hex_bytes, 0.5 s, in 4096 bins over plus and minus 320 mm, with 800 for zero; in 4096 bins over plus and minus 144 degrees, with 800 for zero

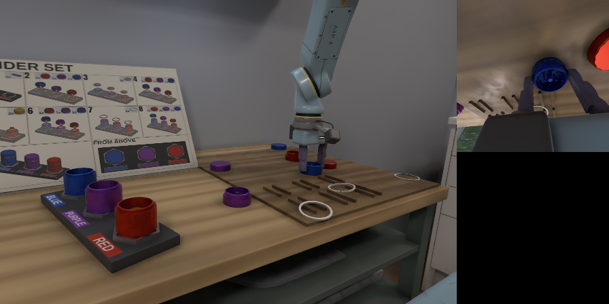R 186 178 684, 0 100 -1, 85 0 52, 50. Base. Camera 206, 1 21 98, 100 -2 0

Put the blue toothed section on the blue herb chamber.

7FB75C7477FE8057746D7800800800
